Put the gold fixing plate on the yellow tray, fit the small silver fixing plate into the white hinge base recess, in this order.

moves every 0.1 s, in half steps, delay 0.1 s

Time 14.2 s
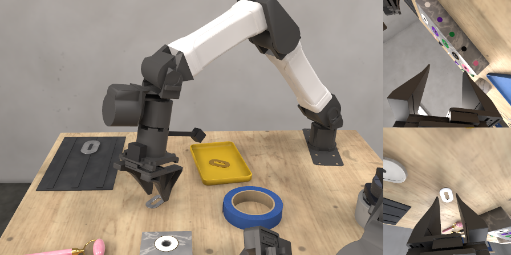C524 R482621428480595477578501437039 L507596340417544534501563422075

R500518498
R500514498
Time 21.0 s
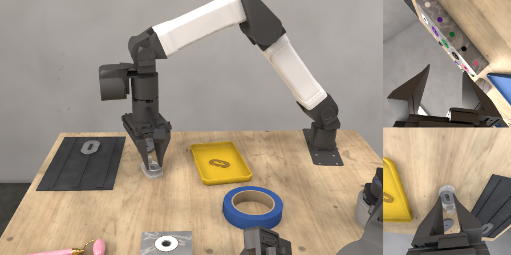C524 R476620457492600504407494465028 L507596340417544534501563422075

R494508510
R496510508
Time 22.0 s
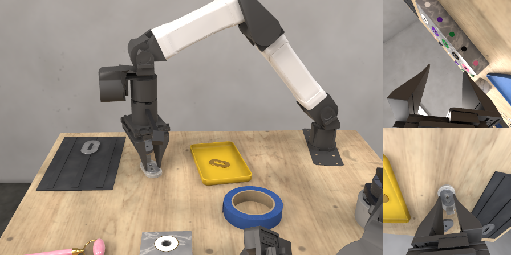C524 R475621458492600504407494464029 L507596340417544534501563422075

hold
R500500504
R502482504500500500500
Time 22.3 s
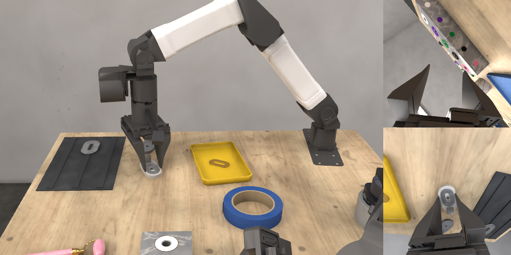C524 R475621458492600505407495465035 L507596340417544534501563422075

R504460504500500504525
R518434507497500514500
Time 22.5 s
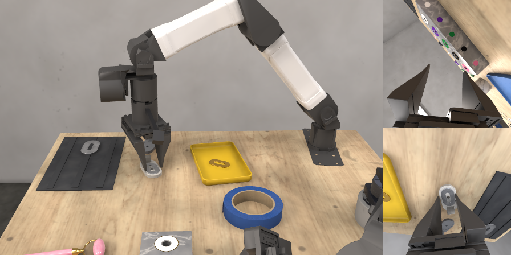C524 R476620458493600505407495464037 L507596340417544534501563422075

R533416513491500526500
R549414514489500532500
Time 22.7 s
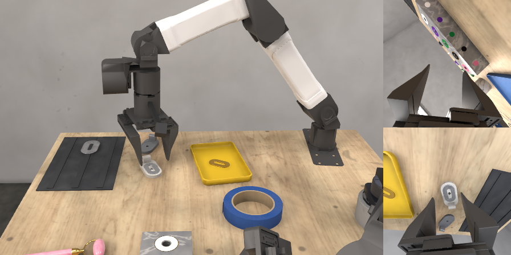C524 R477615459489599504407491465060 L507596340417544534501563422075

R551426516489500532500
R543450512493500524500
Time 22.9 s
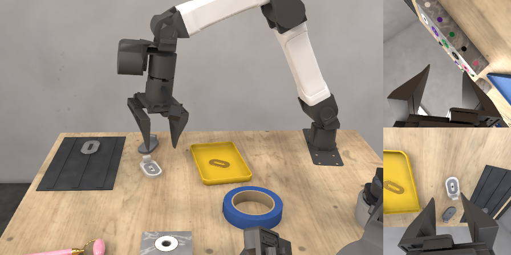C524 R481607460479598500408480465060 L507596340417544534501563422075

R534470511495500516500
R520486505496498510500
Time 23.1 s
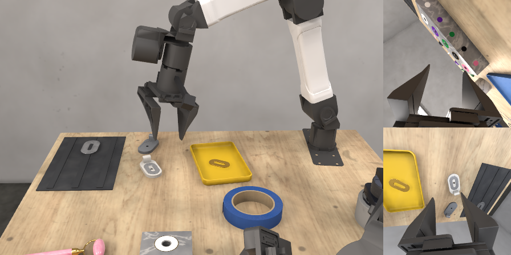C524 R485603461472596498410473466060 L507596340417544534501563422075

R510492504
hold
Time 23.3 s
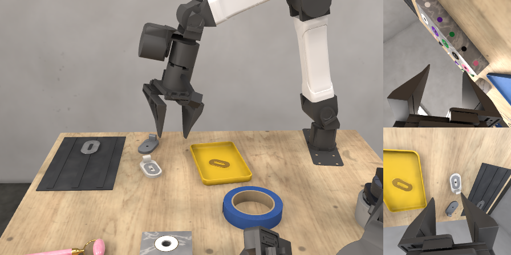C524 R487602462470595497411471466060 L507596340417544534501563422075

hold
hold
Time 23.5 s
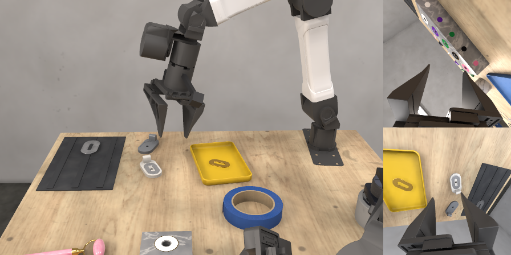C524 R487602462470595497411471465060 L507596340417544534501563422075

hold
hold
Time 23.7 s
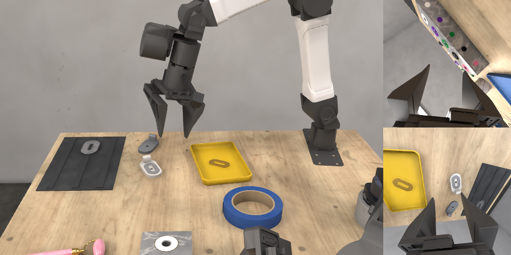C524 R487602462470595497411471465060 L507596340417544534501563422075

hold
hold
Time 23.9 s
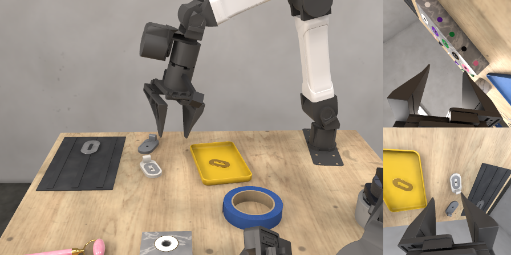C524 R487602462470595497411471465060 L507596340417544534501563422075

hold
hold
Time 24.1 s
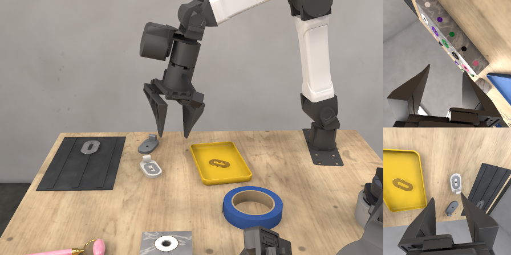C524 R487602462470595497411471465060 L507596340417544534501563422075

done
